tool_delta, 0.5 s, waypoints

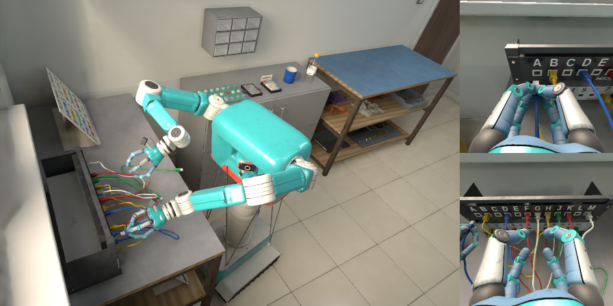R -234 920 895, -74 53 -42, -2 61 80, 36, tips 0 -24 123, 25 0 123, 0 25 124, -24 0 123. L -203 993 680, -85 26 -45, -49 -69 53, 7, tips 0 5 120, 4 0 121, 0 -15 122, -15 0 122. Base. Camera 1164, 10 66 75, 99 -14 0

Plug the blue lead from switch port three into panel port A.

R500500500500500500501t500500500i500500500m500500500r501500500 L500505517502504510493t500480484i469500470m500534473r535500471 B500500500
